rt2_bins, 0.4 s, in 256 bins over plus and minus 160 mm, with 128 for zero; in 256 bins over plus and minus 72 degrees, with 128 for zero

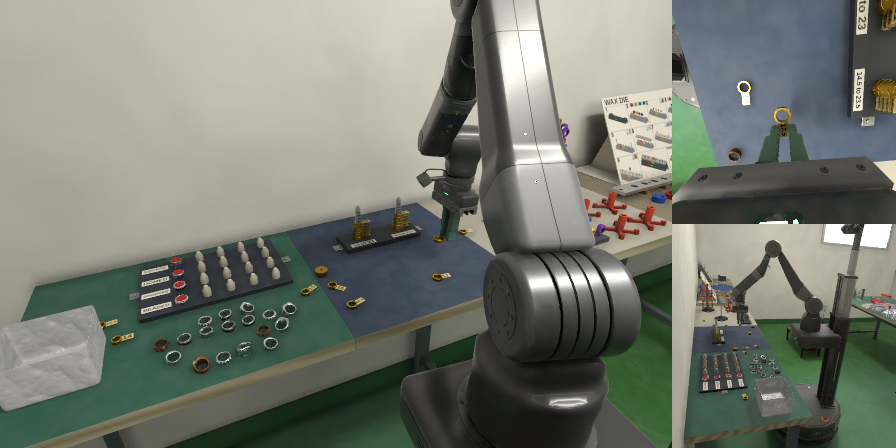R 538 -160 872, 0 8 -100, 100 10 0, 13. Base. Camera -218 316 1358, 86 -22 -47, -27 -96 -3

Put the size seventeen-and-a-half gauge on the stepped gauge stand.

0 188 142 167 128 128 129 254 128 128 128
